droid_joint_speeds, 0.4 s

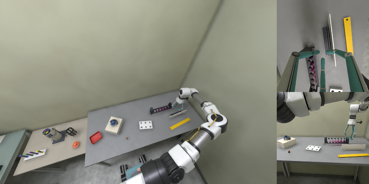R joints -31 106 9 69 -69 73 21, 452 -653 113, 1 0 -100, -77 63 -1, 27, tips 0 -20 199, 17 10 199, -17 10 199. Torso joints 388. Base. Camera 65 -41 1061, 62 -23 -75, -36 -93 -1

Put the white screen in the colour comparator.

[0.68, -0.37, -0.32, 0.06, -0.44, 0.23, 0.55, 0.85, 0.000, 0.000, 0.000, 0.000, 0.000, 0.000, 0.000, 0.000, 0.000, 0.000, 0.000, 0.000, 0.000]
